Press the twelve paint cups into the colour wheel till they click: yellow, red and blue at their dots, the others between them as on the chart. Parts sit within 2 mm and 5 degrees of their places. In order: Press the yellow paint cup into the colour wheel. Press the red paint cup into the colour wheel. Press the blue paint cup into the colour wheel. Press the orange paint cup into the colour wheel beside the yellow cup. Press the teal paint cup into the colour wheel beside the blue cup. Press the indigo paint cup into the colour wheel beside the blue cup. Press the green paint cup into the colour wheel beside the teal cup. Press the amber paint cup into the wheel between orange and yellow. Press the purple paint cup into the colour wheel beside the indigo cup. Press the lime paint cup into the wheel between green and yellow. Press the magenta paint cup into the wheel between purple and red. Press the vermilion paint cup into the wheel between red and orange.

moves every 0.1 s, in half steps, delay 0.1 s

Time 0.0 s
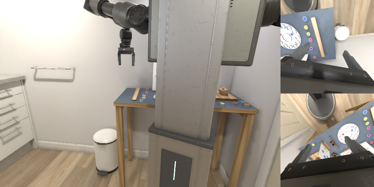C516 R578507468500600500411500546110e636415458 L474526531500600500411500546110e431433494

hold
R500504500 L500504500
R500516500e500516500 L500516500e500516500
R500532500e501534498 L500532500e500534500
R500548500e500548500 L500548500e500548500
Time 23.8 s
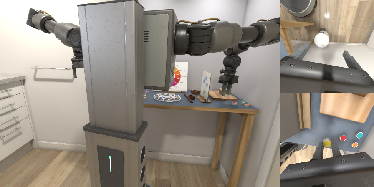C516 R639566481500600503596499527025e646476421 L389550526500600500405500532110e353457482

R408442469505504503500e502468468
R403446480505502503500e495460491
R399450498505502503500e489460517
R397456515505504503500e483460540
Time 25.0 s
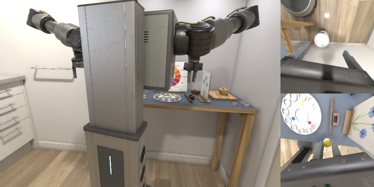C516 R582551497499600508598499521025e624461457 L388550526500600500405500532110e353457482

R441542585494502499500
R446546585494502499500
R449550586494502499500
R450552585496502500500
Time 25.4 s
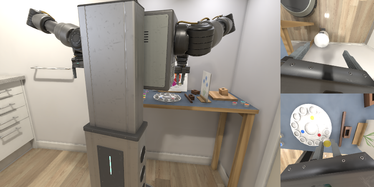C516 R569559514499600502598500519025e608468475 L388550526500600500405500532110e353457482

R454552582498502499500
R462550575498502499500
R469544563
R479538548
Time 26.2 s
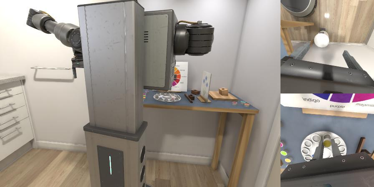C516 R557576537500600500598500518025e585481488 L388550526500600500405500532110e353457482

hold
hold
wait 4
R502508501
R503516504
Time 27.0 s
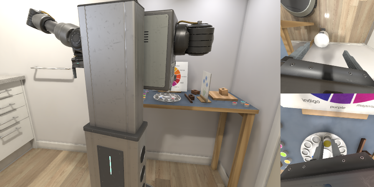C516 R557576537500600500598500518025e585482488 L388550526500600500405500532110e353457482

R501518503
R501514503
R500510500
R500510500
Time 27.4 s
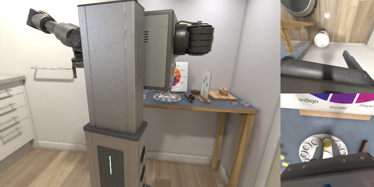C516 R557580537500600500598500518025e584484488 L388550526500600500405500532110e353457482

R500514500
R500520500
R500524500
R501522498
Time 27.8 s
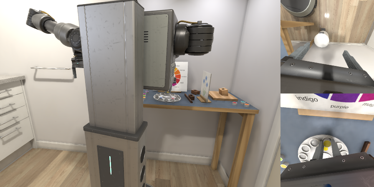C516 R557581537500600500598500518025e584485489 L388550525500600500405500532110e353457482

R501524498
R501522498
R501512498
R501502498
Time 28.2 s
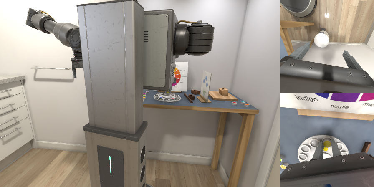C516 R557582537500600501598500518025e584486489 L388550525500600500405500532110e353457482

R501500498
hold
hold
R501500498500500500513
hold
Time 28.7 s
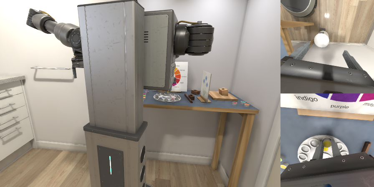C516 R557582537500600500598500518025e584486489 L388550526500600500405500532110e353457482

R503500499 L502500501
hold
R501498498
R501490498
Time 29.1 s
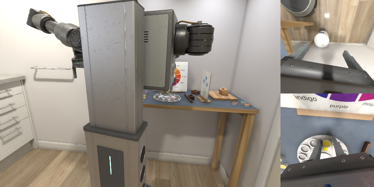C516 R557582537500600500598500518038e584486488 L389550526500600500405500532110e353457482

R501480498 L499500497
R507472486
R516464468
R532454444
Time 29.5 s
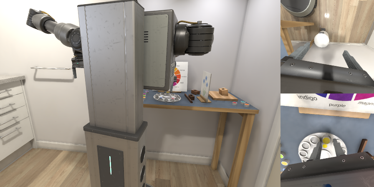C516 R559576534500600500598500518038e589481487 L388550526500600500405500532110e353457482

R542448427
R548446419
R550446415 L500498500
R551448414
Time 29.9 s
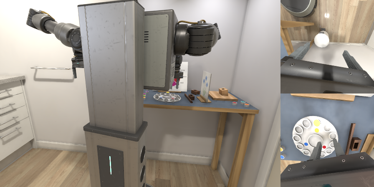C516 R568566519500600501598500518038e606473477 L389550526500600500405500532110e353457482

R554450413
R555452413e564446427
R558454413e557444423
R558458413e558456417
